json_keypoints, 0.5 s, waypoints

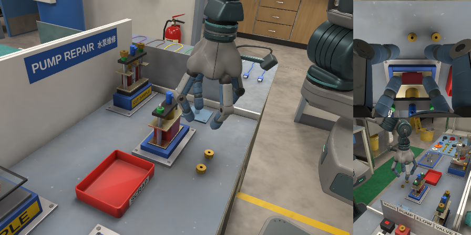R 407 257 119, 0 0 -100, 54 84 0, 58, tips 0 -39 158, 38 0 157, 0 38 157, -38 0 158. Camera 186 699 408, 47 -70 -54, -80 -60 7
{"arm": {"points": [406.6, 256.7, 239.0, 385.8, 224.0, 118.9, 428.1, 289.7, 119.1], "thumb": [0.0, -38.7, 157.8], "index": [38.2, 0.0, 157.5], "middle": [0.0, 38.4, 157.4], "ring": [-38.2, 0.0, 157.6]}}

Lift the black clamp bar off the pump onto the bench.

{"arm": {"points": [481.3, 273.1, 283.7, 460.3, 240.0, 163.7, 502.1, 306.2, 163.6], "thumb": [0.0, -38.7, 157.9], "index": [38.9, 0.0, 157.7], "middle": [0.0, 37.8, 157.4], "ring": [-38.7, 0.0, 157.5]}}
